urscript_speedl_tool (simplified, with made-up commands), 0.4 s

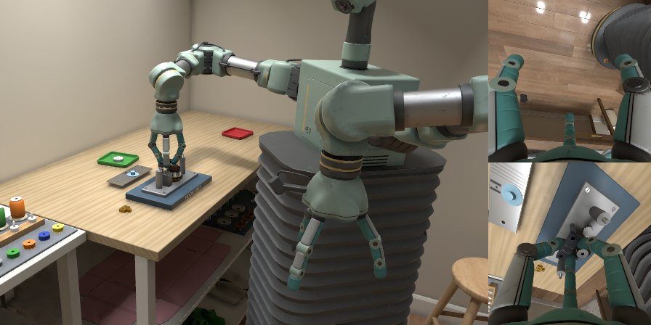R -197 465 1213, 0 100 0, 92 0 -40, 24, tips 0 -18 147, 17 12 147, -17 12 146. L 153 379 596, 0 100 0, -29 0 96, 142, tips 0 82 147, 71 -41 147, -71 -41 147. Base. Camera 555, 2 35 94, 100 -6 0

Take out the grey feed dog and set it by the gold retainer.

right: speedl(in_tool([-0.071, -0.006, -0.079, 0.00, 0.00, -0.03]), a=5)
right: rq_move(241)
right: set_thumb([0.000, 0.000, 0.000])
right: set_index([0.000, 0.000, 0.000])
right: set_middle([-0.003, 0.001, 0.001])
left: speedl(in_tool([0.000, 0.001, 0.000, 0.00, 0.00, 0.00]), a=5)
left: rq_move(0)
left: set_thumb([0.000, 0.000, 0.000])
left: set_index([0.000, 0.000, 0.000])
left: set_middle([0.000, 0.000, 0.000])
set_base([0.000, 0.000, 0.000])
